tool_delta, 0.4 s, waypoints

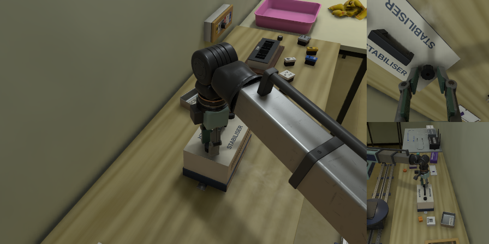R 53 514 490, 0 100 0, 32 0 -95, 37. Camera 639, -2 67 75, 100 3 0

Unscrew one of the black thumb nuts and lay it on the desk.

R500500501500500617500
